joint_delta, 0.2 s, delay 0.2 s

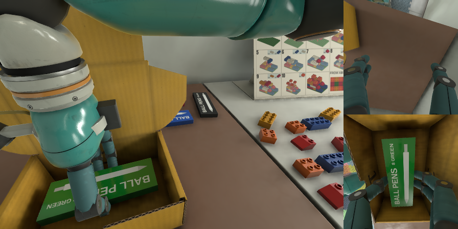R joints 75 26 -71 106 69 -94 96, 345 16 838, 0 -1 -100, 100 -6 0, 50, tips 0 -34 145, 12 33 146, -12 33 147. L joints 54 68 -36 110 81 -100 -42, 428 303 928, -1 0 -100, -1 100 0, 126, tips 0 76 145, 12 -74 147, -12 -74 147. Torso joints 477. Base. Head -22 34. Camera 191 -33 1048, 77 -30 -56, -37 -93 0

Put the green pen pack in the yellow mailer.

R469490473465458536476485t500510498i500493499m500492499 Lt500500500i500501500m500500500 B500500500
